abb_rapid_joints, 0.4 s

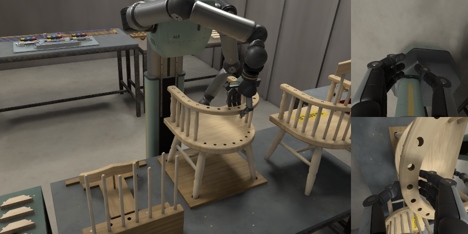R joints 111 -7 -125 63 -71 47 -22, 556 24 1017, -23 1 -97, -97 0 23, 35, tips 0 -28 144, 23 27 147, 0 24 147, -23 26 147. L joints -10 29 -118 48 25 -24 -74, -140 296 425, 0 -2 -100, 100 1 0, 20, tips 0 20 145, 23 -18 146, 0 -18 146, -23 -18 146. Torso joints 768. Base. Camera 1411 -681 1566, -78 39 -48, 43 90 3
T_ROB_R: MoveAbsJ [110.7,-7.1,-124.9,62.7,-70.5,47.5,-22.3], vmax, fine, tool0;
T_ROB_R: g_MoveTo 35.0;
T_ROB_R: Set_thumb [0.0,-28.3,144.3];
T_ROB_R: Set_index [23.0,26.6,146.8];
T_ROB_R: Set_middle [0.0,24.4,146.5];
T_ROB_R: Set_ring [-23.0,26.5,146.8];
T_ROB_L: MoveAbsJ [-10.1,28.7,-118.1,48.3,25.2,-23.9,-74.0], vmax, fine, tool0;
T_ROB_L: g_MoveTo 19.9;
T_ROB_L: Set_thumb [0.0,19.9,144.8];
T_ROB_L: Set_index [23.0,-17.7,146.3];
T_ROB_L: Set_middle [0.0,-17.7,146.3];
T_ROB_L: Set_ring [-23.0,-17.7,146.3];
Set_torso [768.4];
Set_base [0.0,0.0,0.0];

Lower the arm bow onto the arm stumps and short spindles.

T_ROB_R: MoveAbsJ [110.3,-6.9,-124.8,62.9,-70.2,46.9,-22.1], vmax, fine, tool0;
T_ROB_R: g_MoveTo 36.1;
T_ROB_R: Set_thumb [0.0,-28.8,143.6];
T_ROB_R: Set_index [23.0,28.1,146.4];
T_ROB_R: Set_middle [0.0,25.0,146.2];
T_ROB_R: Set_ring [-23.0,27.1,146.5];
T_ROB_L: g_MoveTo 20.3;
T_ROB_L: Set_thumb [0.0,19.8,144.8];
T_ROB_L: Set_index [23.0,-18.6,146.7];
T_ROB_L: Set_middle [0.0,-18.6,146.7];
T_ROB_L: Set_ring [-23.0,-18.6,146.7];
Set_base [0.0,0.1,0.0];
